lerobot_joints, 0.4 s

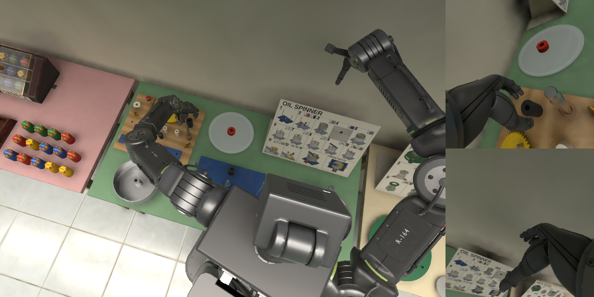R joints 133 4 -116 69 106 -69 61, 591 34 1417, 0 0 -100, 100 0 0, 81, tips 13 -10 103, 18 89 104, 3 90 105, -11 90 102, -24 88 86. L joints 14 60 -35 59 100 -40 -58, 434 511 878, -12 5 -99, -90 42 13, 47, tips 12 -9 105, 20 -69 106, 5 -69 105, -9 -33 55, -18 -32 50. Torso joints 916. Base. Camera -22 98 2055, 32 16 -93, 51 -86 3
{"right_j1.pos": 133.2, "right_j2.pos": 4.0, "right_j3.pos": -116.2, "right_j4.pos": 68.9, "right_j5.pos": 105.9, "right_j6.pos": -68.6, "right_j7.pos": 60.5, "right_grip.pos": 100, "right_thumb_x.pos": 12.5, "right_thumb_y.pos": -10.4, "right_thumb_z.pos": 103.3, "right_index_x.pos": 17.8, "right_index_y.pos": 89.0, "right_index_z.pos": 104.3, "right_middle_x.pos": 3.3, "right_middle_y.pos": 89.6, "right_middle_z.pos": 105.3, "right_ring_x.pos": -10.5, "right_ring_y.pos": 89.9, "right_ring_z.pos": 102.2, "right_little_x.pos": -23.7, "right_little_y.pos": 87.8, "right_little_z.pos": 85.8, "left_j1.pos": 14.1, "left_j2.pos": 59.7, "left_j3.pos": -34.5, "left_j4.pos": 58.6, "left_j5.pos": 100.1, "left_j6.pos": -40.4, "left_j7.pos": -57.5, "left_grip.pos": 58, "left_thumb_x.pos": 12.4, "left_thumb_y.pos": -9.3, "left_thumb_z.pos": 104.6, "left_index_x.pos": 20.3, "left_index_y.pos": -68.8, "left_index_z.pos": 105.8, "left_middle_x.pos": 5.5, "left_middle_y.pos": -69.3, "left_middle_z.pos": 105.4, "left_ring_x.pos": -8.7, "left_ring_y.pos": -33.5, "left_ring_z.pos": 55.1, "left_little_x.pos": -18.0, "left_little_y.pos": -32.3, "left_little_z.pos": 49.5, "t1.pos": 916.5, "forward.pos": 0.0, "left.pos": 0.0, "turn_left.pos": 0.0}

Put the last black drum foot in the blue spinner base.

{"right_j1.pos": 133.2, "right_j2.pos": 4.0, "right_j3.pos": -116.2, "right_j4.pos": 68.8, "right_j5.pos": 105.9, "right_j6.pos": -68.6, "right_j7.pos": 60.4, "right_grip.pos": 100, "right_thumb_x.pos": 12.5, "right_thumb_y.pos": -10.3, "right_thumb_z.pos": 103.3, "right_index_x.pos": 17.8, "right_index_y.pos": 89.0, "right_index_z.pos": 104.3, "right_middle_x.pos": 3.3, "right_middle_y.pos": 89.6, "right_middle_z.pos": 105.3, "right_ring_x.pos": -10.6, "right_ring_y.pos": 89.9, "right_ring_z.pos": 102.2, "right_little_x.pos": -23.7, "right_little_y.pos": 87.8, "right_little_z.pos": 85.8, "left_j1.pos": 14.9, "left_j2.pos": 57.4, "left_j3.pos": -34.7, "left_j4.pos": 55.4, "left_j5.pos": 99.6, "left_j6.pos": -40.1, "left_j7.pos": -59.7, "left_grip.pos": 47, "left_thumb_x.pos": 12.4, "left_thumb_y.pos": -14.3, "left_thumb_z.pos": 104.6, "left_index_x.pos": 20.3, "left_index_y.pos": -63.8, "left_index_z.pos": 105.8, "left_middle_x.pos": 5.5, "left_middle_y.pos": -64.3, "left_middle_z.pos": 105.4, "left_ring_x.pos": -8.7, "left_ring_y.pos": -33.3, "left_ring_z.pos": 55.1, "left_little_x.pos": -17.7, "left_little_y.pos": -32.4, "left_little_z.pos": 49.4, "t1.pos": 916.4, "forward.pos": 0.0, "left.pos": 0.0, "turn_left.pos": 0.0}
